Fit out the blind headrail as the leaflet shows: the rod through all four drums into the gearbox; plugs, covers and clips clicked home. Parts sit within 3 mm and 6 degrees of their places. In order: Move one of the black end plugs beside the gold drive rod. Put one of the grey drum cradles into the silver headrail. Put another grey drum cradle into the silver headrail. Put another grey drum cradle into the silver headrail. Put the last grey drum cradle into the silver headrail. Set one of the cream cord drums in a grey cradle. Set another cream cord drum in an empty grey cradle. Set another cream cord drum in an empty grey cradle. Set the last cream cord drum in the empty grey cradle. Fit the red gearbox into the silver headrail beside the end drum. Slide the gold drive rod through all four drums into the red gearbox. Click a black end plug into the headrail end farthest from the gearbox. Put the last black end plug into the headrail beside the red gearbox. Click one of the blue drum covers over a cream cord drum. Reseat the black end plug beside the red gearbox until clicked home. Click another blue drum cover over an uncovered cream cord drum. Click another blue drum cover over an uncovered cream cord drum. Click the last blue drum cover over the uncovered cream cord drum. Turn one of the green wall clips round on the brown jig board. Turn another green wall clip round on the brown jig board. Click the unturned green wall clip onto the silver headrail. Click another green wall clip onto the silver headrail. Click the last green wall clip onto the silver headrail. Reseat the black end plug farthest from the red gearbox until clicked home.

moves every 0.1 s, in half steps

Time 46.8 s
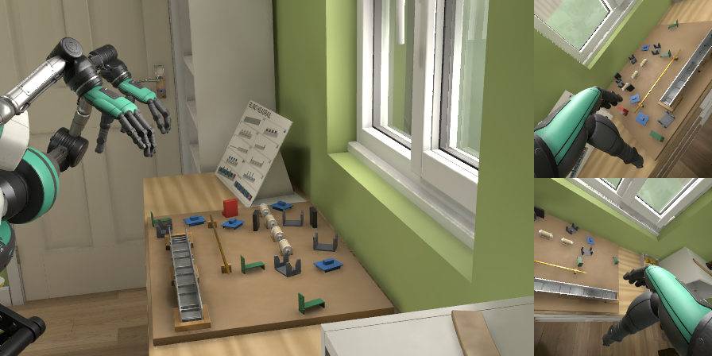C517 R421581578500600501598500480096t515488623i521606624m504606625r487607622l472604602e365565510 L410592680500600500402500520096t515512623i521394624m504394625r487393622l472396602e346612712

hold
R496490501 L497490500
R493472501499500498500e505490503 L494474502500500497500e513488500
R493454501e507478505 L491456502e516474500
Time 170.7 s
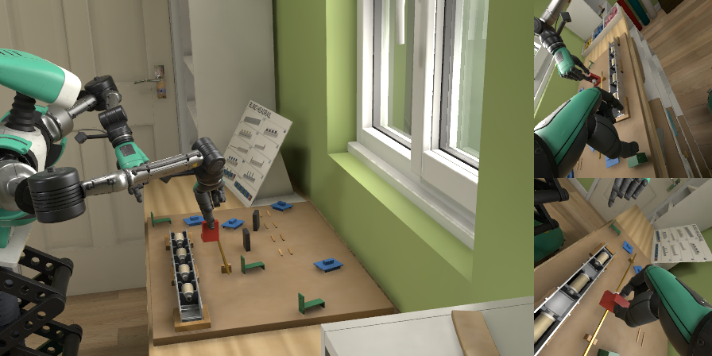C517 R457638611511599504471499596004t515533624i516559625m507545563r489542556l478542551e394594544 L403634665514599507455500589042t515493624i514414625m506456574r490460566l478461559e362581765

R493500378
R492498377498504501500
R492500377497506502500
R492500377497506502500
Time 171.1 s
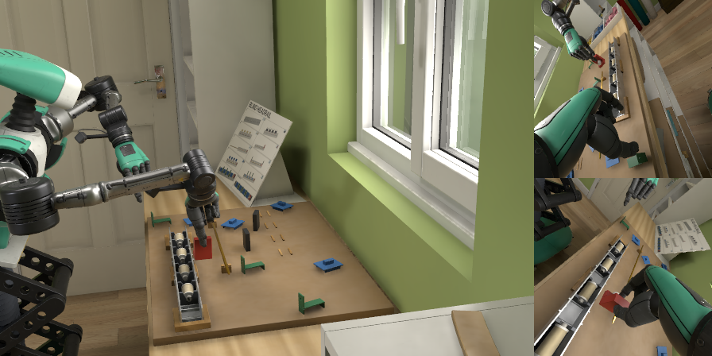C517 R455638586510599503475500597004t515533624i516559625m507545563r489542556l478542551e383596536 L403634665514599507455500589042t515493624i514414625m506456574r490460566l478461559e362581765

R492500377498506504500
R493500378
R491500379497506502500
R492500389
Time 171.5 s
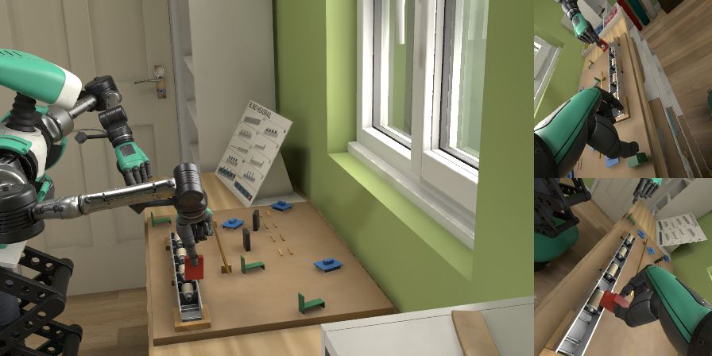C517 R453638561509600502479500598004t515533624i516559625m507545563r489542556l478542551e377598532 L403634665514599507455500589042t515493624i514414625m506456574r490460566l478461559e362581765

R494500405498504501500
R495508430
R498518456498502501500
R499520476
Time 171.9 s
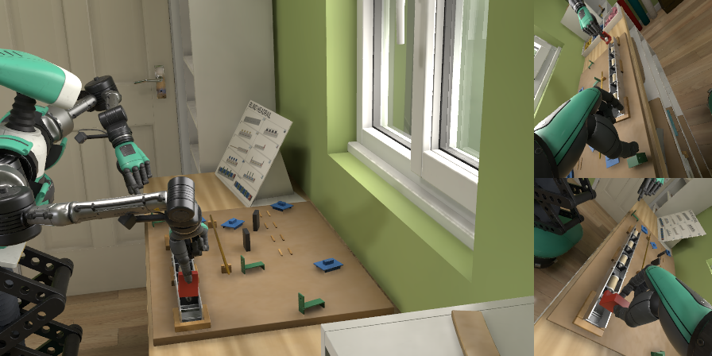C517 R452640548508600502481499598004t515533624i516559625m507545563r489542556l478542551e376599532 L403634665514599507455500589042t515493624i514414625m506456574r490460566l478461559e362581765

hold
hold
hold
R501500502500502500500
R502502503504502499500
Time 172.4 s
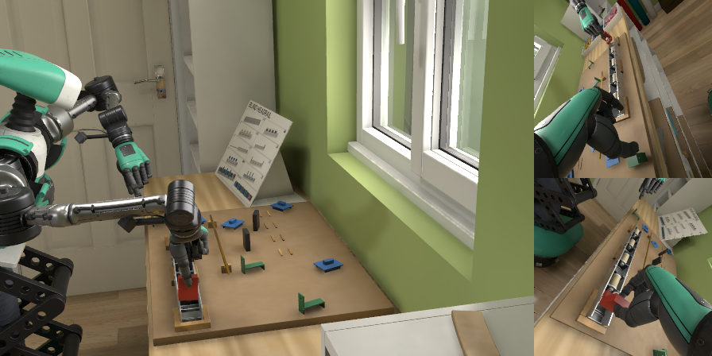C517 R452641547508600502481500598004t515533624i516559625m507545563r489542556l478542551e376599532 L403634665514599507455500589042t515493624i514414625m506456574r490460566l478461559e362581765

R500504503506502498500
R498506501
R500508500
R501506502
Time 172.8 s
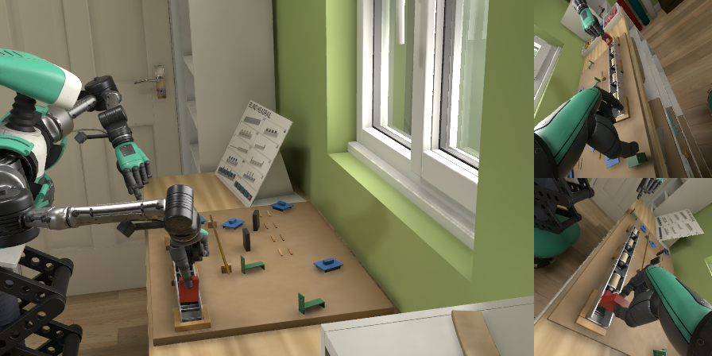C517 R453642547509599504482497598004t515533624i516559625m507545563r489542556l478542551e375600531 L403634665514599507455500589042t515493624i514414625m506456574r490460566l478461559e362581765

R502504503
R501504502
R500506500
R498508497501500494500
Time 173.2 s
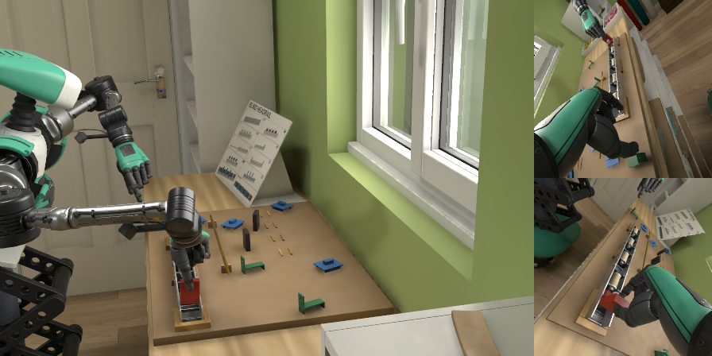C517 R453644548509599504482497598004t515533624i516559625m507545563r489542556l478542551e375600531 L403634665514599507455500589042t515493624i514414625m506456574r490460566l478461559e362581765

R496510498501500492500
R493510498503500490500
R494510499503500490500
R496510498503500495500
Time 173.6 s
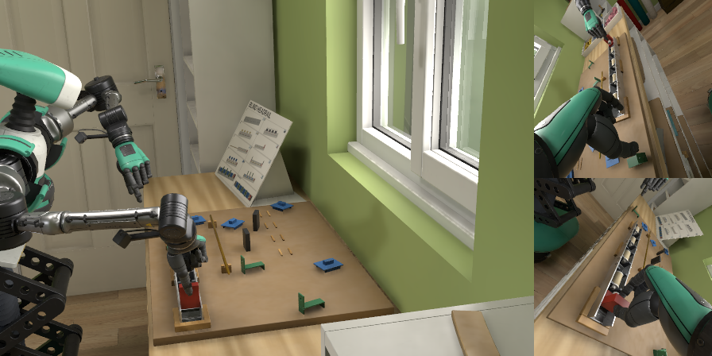C517 R452646547516599505482497598004t515533624i516559625m507545563r489542556l478542551e371601530 L403634665514599507455500589042t515493624i514414625m506456574r490460566l478461559e362581765

R499510498506500501500
R500510497507500502500
R500510497506500501500
R499510496506500501500
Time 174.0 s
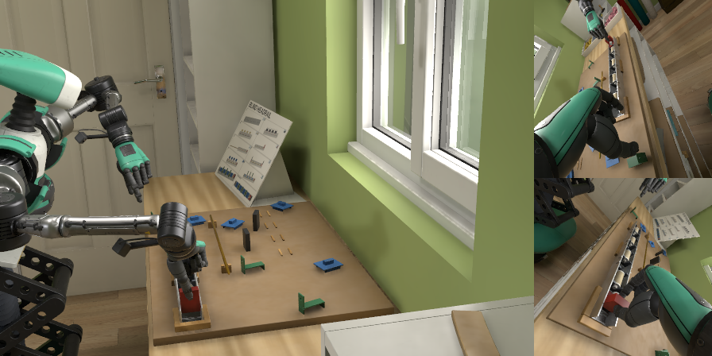C517 R452648547515598510482493598004t515533624i516559625m507545563r489542556l478542551e372601530 L403634665514599507455500589042t515493624i514414625m506456574r490460566l478461559e362581765

R498510497506500501500
R499510498
R500510500
R500508500
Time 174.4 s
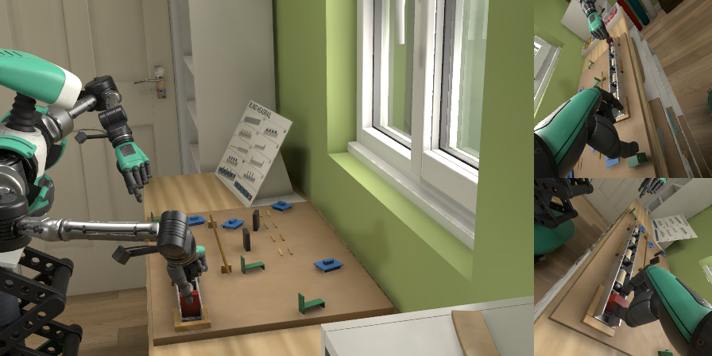C517 R452651547515598512482491598004t515533624i516559625m507545563r489542556l478542551e372602530 L403634665514599507455500589042t515493624i514414625m506456574r490460566l478461559e362581765

hold
R500502500496500498500
R500504503492500499500
R499504506490500497500
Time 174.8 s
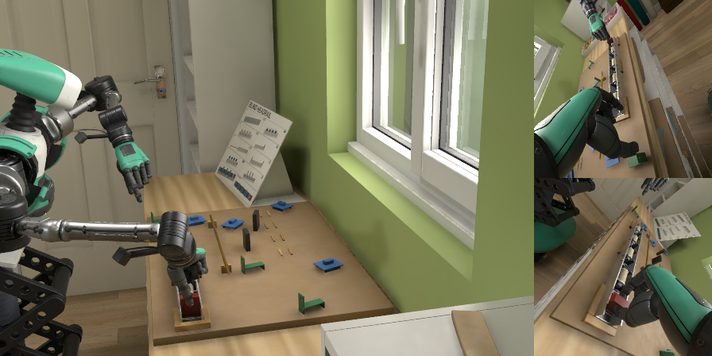C517 R452652547515598509482494598004t515533624i516559625m507545563r489542556l478542551e372602530 L403634665514599507455500589042t515493624i514414625m506456574r490460566l478461559e362581765

R498504507492500499500
Rt502513496r500501500
hold
hold
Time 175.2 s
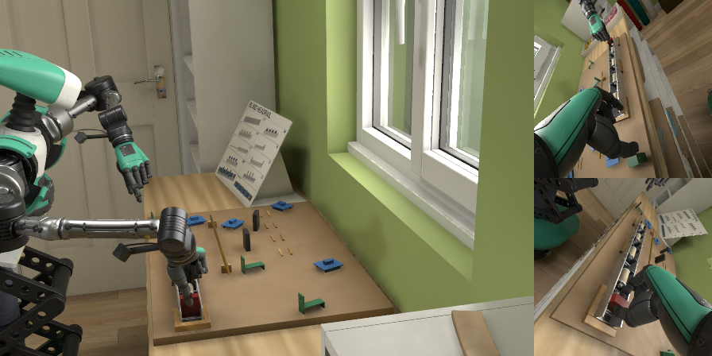C517 R452652548516599505482497598004t515533624i516559625m507545563r490543556l478542551e371602530 L403634665514599507455500589042t515493624i514414625m506456574r490460566l478461559e362581765

Rt502509498i501492498 L517500505502488503500t500497500i501503500
R500500500t500502500i500498500 L533500510506476508500t500491500i501509500
Rt500499500i500501500 L551500516510464513500t499489500i500512500
R500500500t500499500i500501500 L565500520512454516500t500489500i500512500
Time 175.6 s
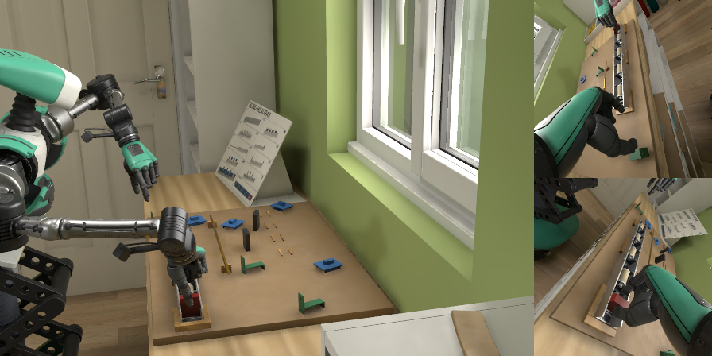C517 R452652548516599505482497598005t515532625i515560626m507545563r490543556l478542551e371602530 L409634667507599512442494581031t515485624i515422626m506456574r490460566l478461559e365580762

Rt500498499i500502499 L577500523512446519500t500491500i500512500e536474459
R500496500t500498500i500502500 L585500527512442521500t500491500i500506500e538474452
R500478500t500495500i499506500m500500502r500499502l500499501 L588498530510440523500t500491500i500506500e540482451
R500458503t500497500i499505500m500497504r500498506l501497503 L589500532509438524500t500499499i500505499e540490451
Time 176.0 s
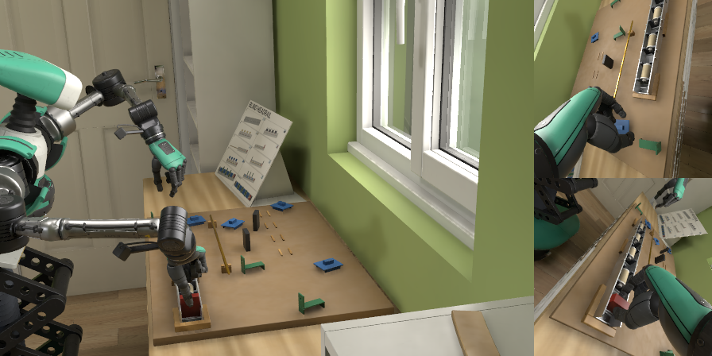C517 R452651547516599505482497598010t515529624i515563626m507545563r490543556l478542551e371602530 L426634673485597519417477550015t515474625i515432626m506457574r490460566l478461559e373575752

R503452513497508500500m500500505r500499504l500499504 L587500533505438522500t501495498i501510498m500500498r500500498l500499499e539494449
R504464528493520501500i500501500m500500504r501497504l501499503 L586508534501438524500t500501500i500501500m500500501r500501500l501500500
R510480551488534501500m499502505r500498504l501499505 L586518534499438524500t500496500i500502500m500500499r500501500
R515490570485546504500m499500506 L582532532497442522500t500493499i500504499m500500498r500500498l500500498
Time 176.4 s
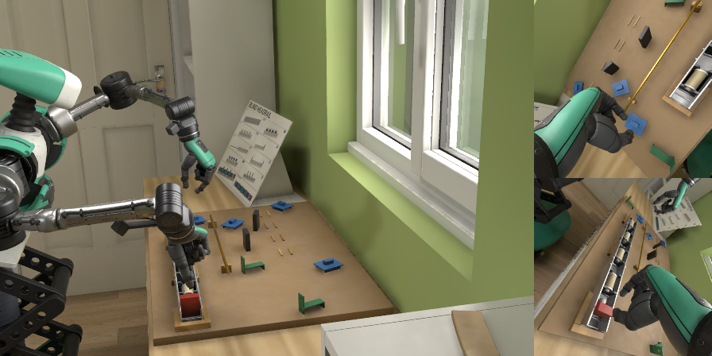C517 R453643553516599498496503600013t515527624i515567626m507544569r490539563l479539556e369601529 L443635679461592507409460509010t515472624i516437625m506457574r490460566l479461559e382577742

R517496583483554508500r500500502l500500504 L564550526496452518500t500499500i500498500m500500501r500500501l500500501
R519498592482560509500r500501502 L543560519496462514500t500501501m500500502l500500501e526534472
R521498598483562511500m500500501 L523556513498476507500i499496501r500500502e516526485
R521498598484562512500 L509542505498488501500e506514495
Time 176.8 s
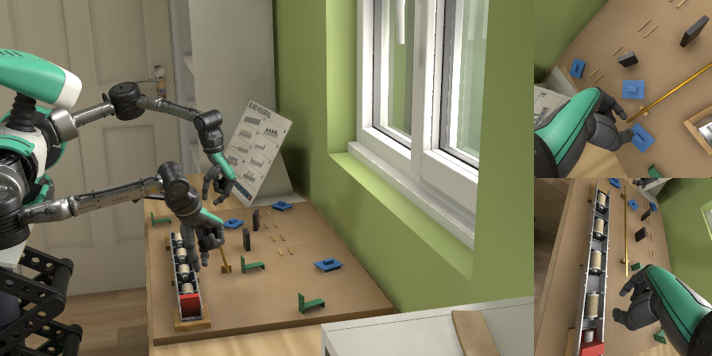C517 R457643571504598480536517592013t514527624i515567626m506544573r490540566l478539560e372600530 L453646683451587492415450485009t515470624i516436625m506457575r490460566l479461560e388584735

R523500597486564514500m500500501 L501524502e503508500
R523500594487564516500 L500508500500498500500
R523500594489564519500
R522500592492564519500e578474560
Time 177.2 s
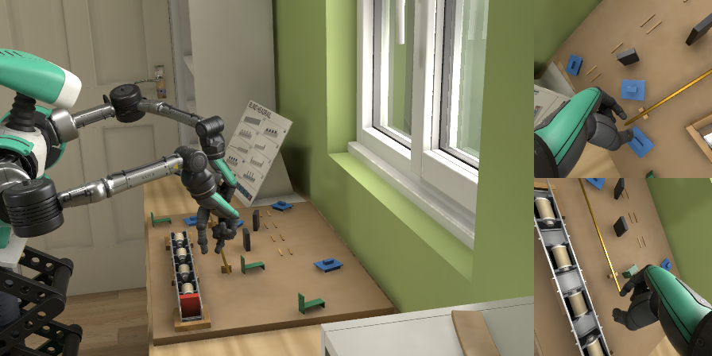C517 R461643590480594474569532564013t515527624i515567626m506544574r490540566l478539560e387597538 L453649682451586490415450483009t515470625i515436625m506457575r490460566l479461560e388585735

R523500591493562521500
R521500585496560521500
R518512575499552518500
R513522558498544514500
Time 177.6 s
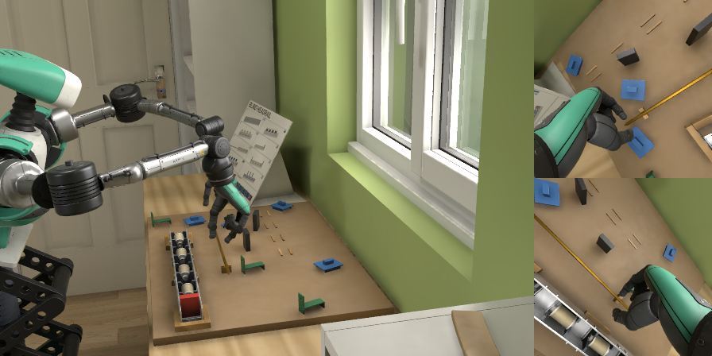C517 R465644608457589484584546529013t515527624i515567626m506544574r490540566l478539560e402593553 L453649683451587491415450483009t515470625i515436625m506457575r490460566l479461560e388585735

R509532537499530508500
R504534518501516504500
R501522504501506502500
hold
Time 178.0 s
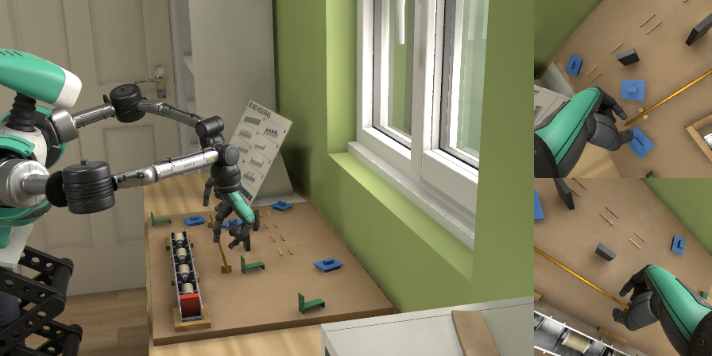C517 R466650614451586490585550517013t515527624i515567626m506544574r490540566l478539560e406595558 L453649682451587491415450483009t515470625i515436625m506457575r490460566l479461560e388585735

hold
hold
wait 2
L498500501
hold
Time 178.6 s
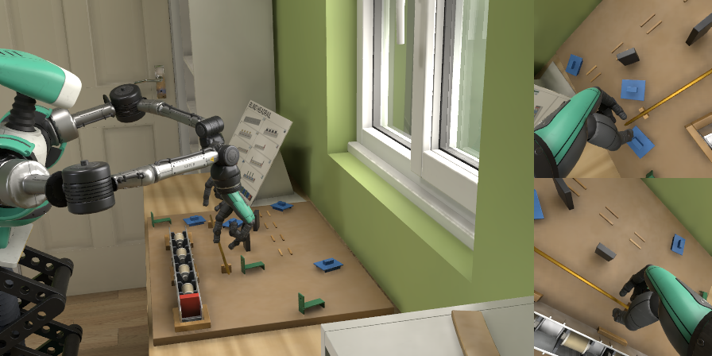C517 R466650614451587490585550517013t515527624i515567626m506544574r490540566l478539560e406595558 L453649683451587490415450483009t515470625i515436625m506457575r490460566l479461560e388585735

hold
hold
R496508498500502500500t501501500i500497499 L496506501
R493518498t501506499i501493498m500500499r500500499l501500499 L493516501499500498500
R493528498t500501500i500498500m501500500r500500501l501500500 L493526501
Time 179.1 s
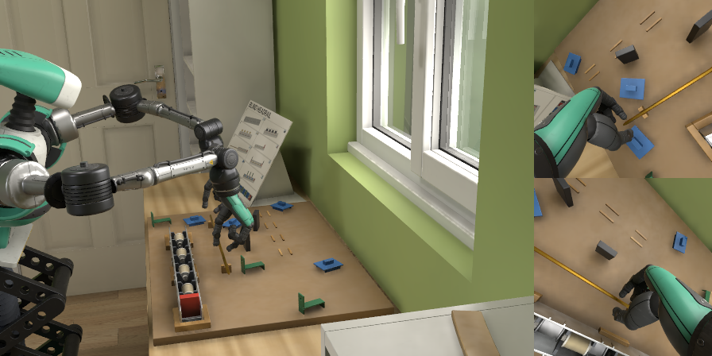C517 R465652613451587491585550516008t515530624i516562624m506544574r490540565l479539559e405595557 L452652683451587490415450483009t515470625i515436625m506457575r490460566l479461560e388585736

R497532500t500504499i500496499m500500499r500500499l500500499 L497530500
R499532498t501508498i501493498m500500497r500500497l500500497e499504498 L500530500
R500528500t500500501i499500500m499500500r500500501l500499500 L499528498
R500518500t500502500i500498500m499500500r500501500l501500500 L499520498
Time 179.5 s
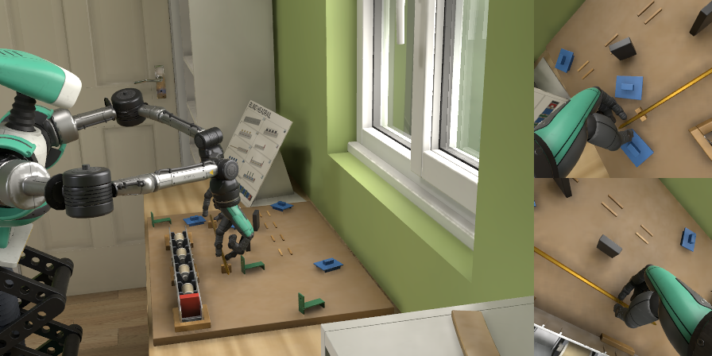C517 R465659613451587491585550516003t515533624i516560624m506543573r490540565l479539558e405597557 L452658683451587490415450483009t515470625i515436625m506457575r490460566l479461560e388588737

R500512500t499495502i499506502m500500502r500500502l500500502 L500512500
L500506500
hold
Rt500498500m500500501 Li500497501
R500502500i499504501
Rt500505500i499500501 L497502500t500496500i500500501
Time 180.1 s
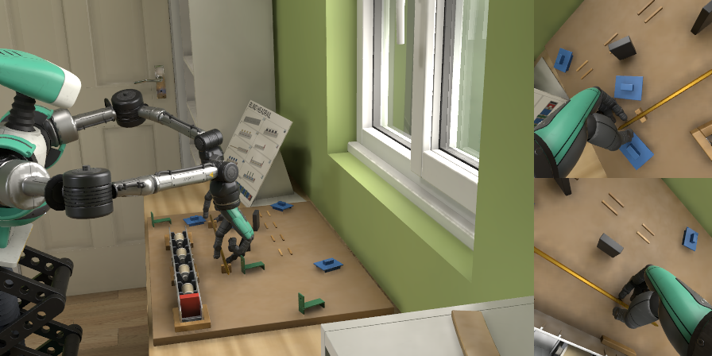C517 R465660613451587491585550516008t515529625i516562625m506543574r490540566l478539560e405597557 L453659683452587490415451483008t515471625i516438625m506457575r490460566l479461560e388589736

R500496500t500506500i500498501 L499496498t500494500i500502501
R500492500t500506500i500497501 L499492498t500494500i500504501
R497492500t500506500i501494500 L499490498t500495500i501506500
Rt500505500i501493500 L500492500500502500500t500495500i501507500
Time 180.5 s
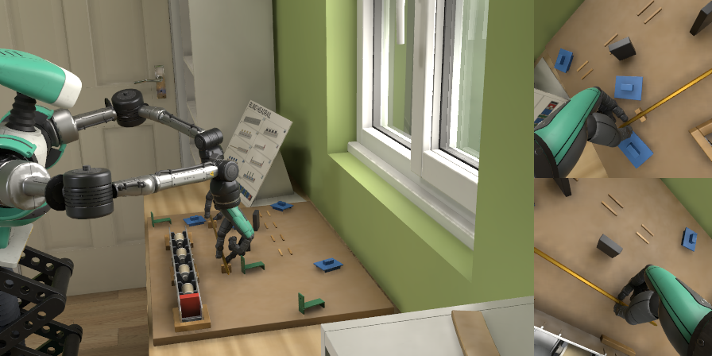C517 R465659613451587491585550516000t515536625i516558626m506543574r490540566l478539560e405597557 L452658683451587490415450483000t515464625i516442626m506457575r490460566l479461560e388589736

Rt500506500i501493500 Lt500495500i501507500
Rt500502499i500496499 Lt499495500i500504500
Rt501506498i501492497m500500499r500500499l500500499 Lt500496498i501506497m500500499r500500499
R500500500t501510496i502490496m500500497r500500497l501500497 Lt501491496i502510496m500500497r500500497l500500498
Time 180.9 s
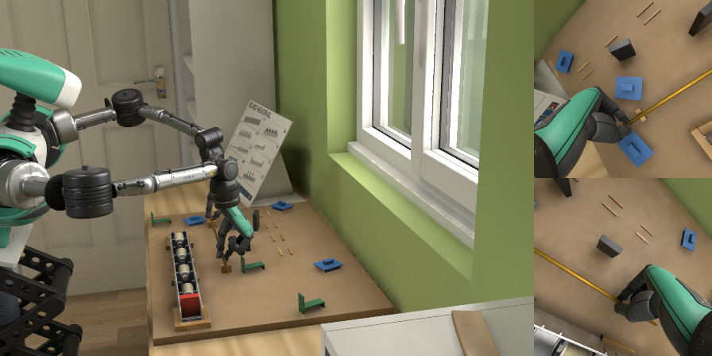C517 R465659613451587491585550516000t515537625i516554626m506543574r490540566l478539559e405597557 L453657683451587490415450484000t515462625i516445626m506457574r490460566l479461560e388589736

Rt501511496i501492497 L497500500t501490496l501500497
Ri501494497m500500497r500500497l501501497 Li501510497m500500497r500500497
Ri501494497m500500497r500500497l501500498 Lm500500497r500500497l501499497
Ri501494497m500500497r500500497l500500498 Lm500500497r500500497
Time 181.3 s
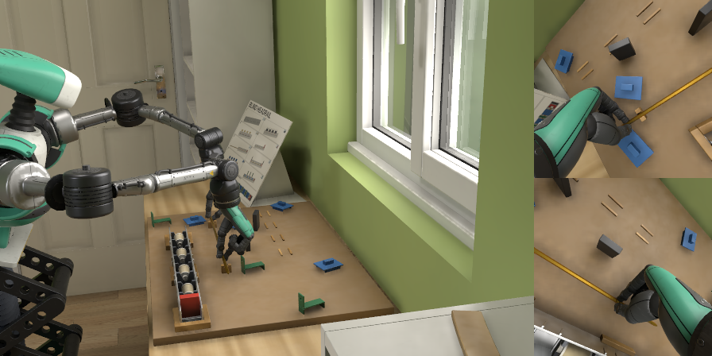C517 R465659613451587491585550516000t515537625i516553626m506543570r490540562l479540556e405597557 L452657683451587490415450484000t515462624i516445626m506456570r490460562l479461556e388589736

Ri501494497m500500497r500500497l500500498
Lm500500497r500500497l500500498
Ri501494497m500500497r500501497l500501498
hold
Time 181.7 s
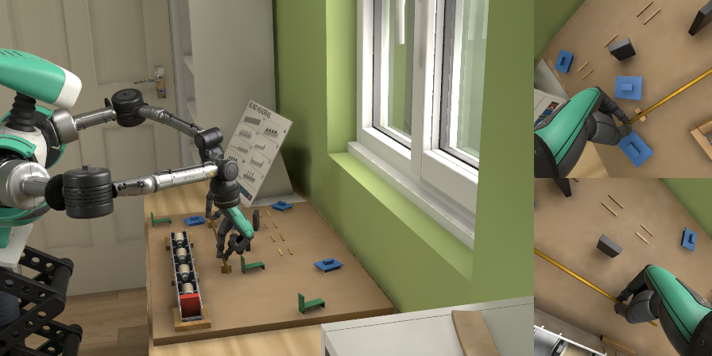C517 R465659613451587491585550516000t515537625i516553626m506544567r490540559l479540553e405597557 L452657683451587490415450484000t515462624i516445626m506456567r491460559l479460554e388589736

Ri501494497m500500497l500501498 Lm500500497r500499498l500499498
Ri501494497r500501499
hold
R497494500i501494497m500501498r499501499l500501499 L500494500m500499498r499499499l500499499
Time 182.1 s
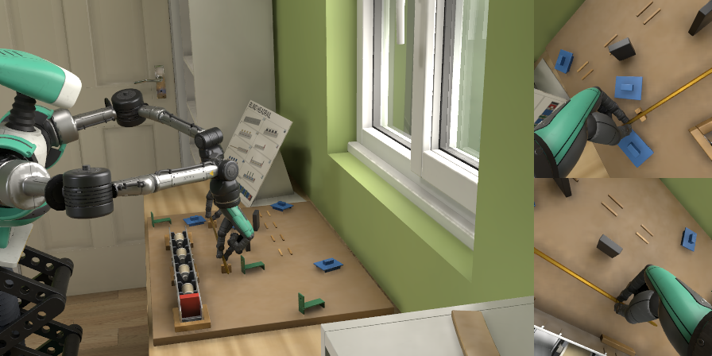C517 R465659613451587491585550516000t515537625i516553626m506544564r490541557l478541551e405597557 L452657683451587490415450484000t515462624i516445626m506456564r491459557l479459552e388589736

R497488500 L500488500
R500470500 L500470500
R498454504i501494497m500501500r500501499 L497452502r500498499
R488442520 L486442518e485470517
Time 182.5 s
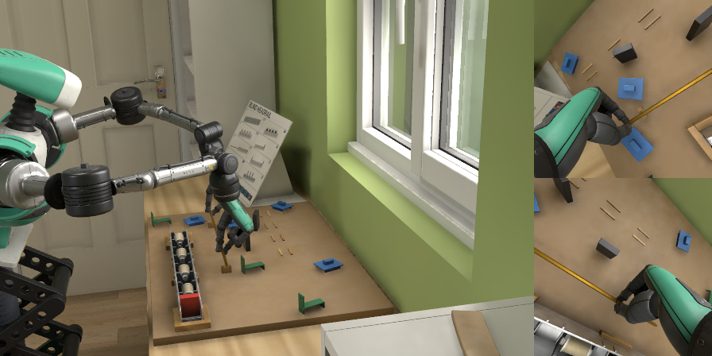C517 R465653614451587491585550516000t515537625i516553626m506545562r490542556l478542551e405596557 L452652683451587490415450484000t515462624i516445626m506455563r490458556l478458551e388586737

R474444541 L473446539e471468538
R456462570 L455464569e454474564
R442486591e515482529 L442486591
R437498604 L435500602
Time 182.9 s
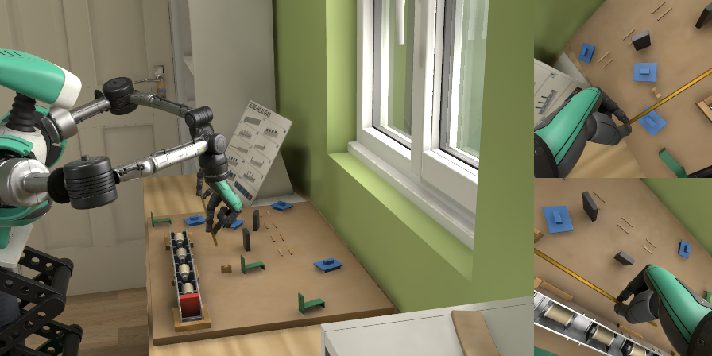C517 R457646627451587490585550516000t515537625i516553626m506545563r490543556l478542551e407592560 L444644696452587491414451484000t515462624i516445626m506455563r490457556l478458551e378581749

R437498604501500502500 L435500602
R435500602 L434502600
R435500602e523490555 L434500600
R434498603e522486564 L434500600e412514559
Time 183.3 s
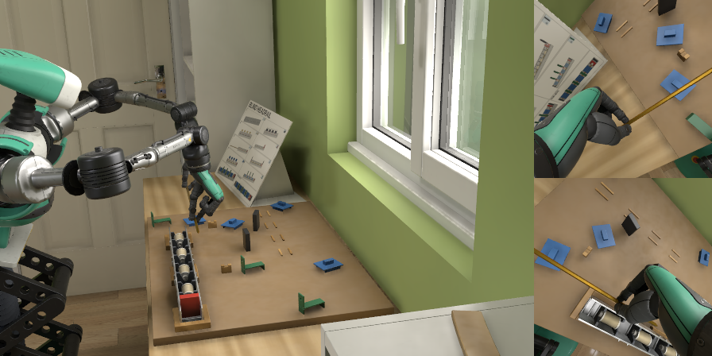C517 R444646648451587491585550516000t514537625i516553626m506545563r490543556l478542551e412590570 L431644718452587490414451484000t515462624i516445626m506455563r490457556l478458551e361584766

R435498602e522490569 L434500600e410518551
R437500601e518492575 L436500599e408522542
R440508595t503511497i501495498r500501500e515498574 L439510591
R458528566e511506555 L458532563
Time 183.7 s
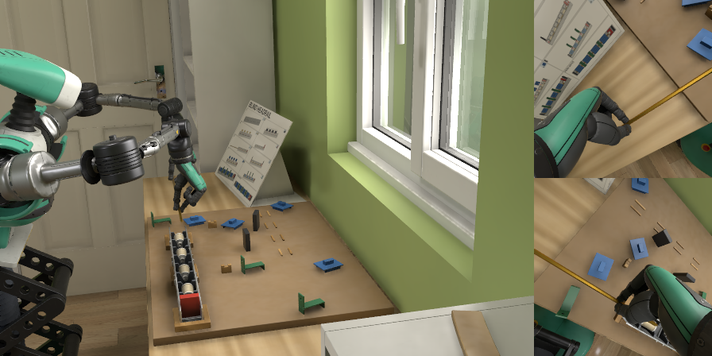C517 R431646669451587490585550516000t514537625i516553626m506545563r490543556l478542551e416588586 L418645738452587490414451484000t514462624i516445626m506455563r490457556l478458551e342588776

R478554533 L478556533
R495558509 L495556509t504491497
R500544503 L497544500
R500522500 L499524498
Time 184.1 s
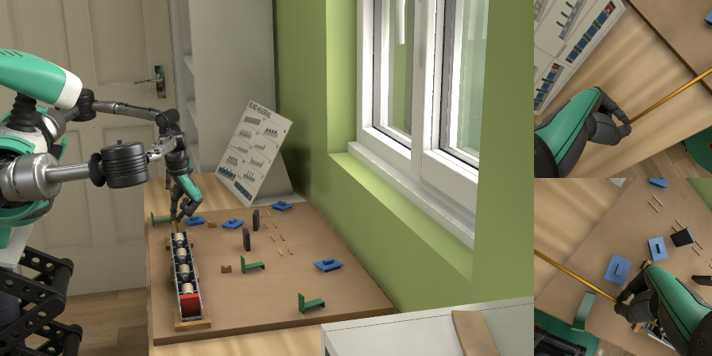C517 R428657674450586490585550516000t514537625i516553626m506545563r490543556l478542551e417593590 L415655743451587490415450484000t515462624i516445626m506455563r490457556l478458551e339593777

hold
hold
R500500500
hold
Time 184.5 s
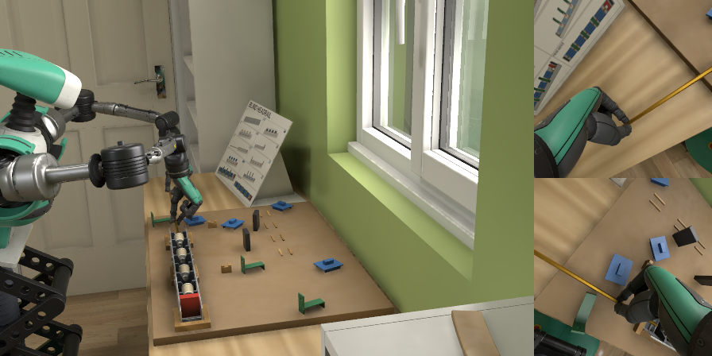C517 R428658674451587491585550516000t514537625i516553626m506545563r490543556l478542551e417593590 L414657743451587491415450484000t515462624i516445626m506455563r490457556l478458551e339593777

R502500499 L505498496
R502498496 L506496495
R502498493 L507496492
R503498490 L506498488
